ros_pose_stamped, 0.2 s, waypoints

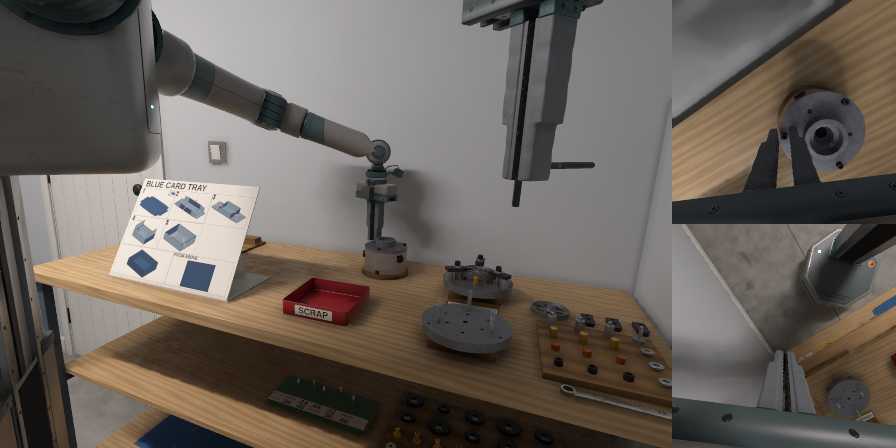R 426 -358 370, 0 0 -100, -6 100 0, 4. L 693 434 96, 0 0 -100, 33 -94 0, 16. Base. Camera 167 -599 390, 35 91 -21, 93 -36 1
right_pose: {position: {x: 0.4259, y: -0.3583, z: 0.3705}, orientation: {x: 0.032, y: -0.999, z: 0.001, w: 0.002}}
right_gripper: {position: 0.0044}
left_pose: {position: {x: 0.6932, y: 0.4339, z: 0.0964}, orientation: {x: -0.986, y: -0.169, z: 0.001, w: 0.000}}
left_gripper: {position: 0.0158}
base: {forward: 0.0000, left: 0.0000, turn_left: 0.000}

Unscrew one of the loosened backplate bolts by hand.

right_pose: {position: {x: 0.4257, y: -0.3585, z: 0.3706}, orientation: {x: 0.032, y: -0.999, z: 0.001, w: 0.001}}
right_gripper: {position: 0.0000}
left_pose: {position: {x: 0.6934, y: 0.4338, z: 0.0964}, orientation: {x: -0.998, y: 0.066, z: 0.002, w: 0.001}}
